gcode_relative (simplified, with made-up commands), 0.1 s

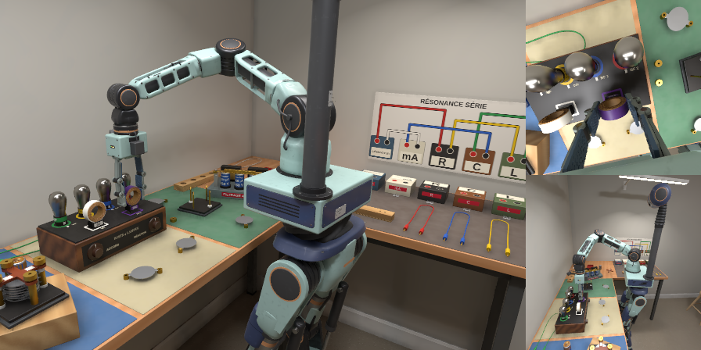R 443 261 134, 0 0 -100, 13 -99 0, 53. Base. Camera -499 839 536, 59 -75 -30, -78 -63 3

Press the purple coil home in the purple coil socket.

G91 G1 X0.0 Y0.0 Z-3.9 A0.0 B0.0 C0.0 S41.7
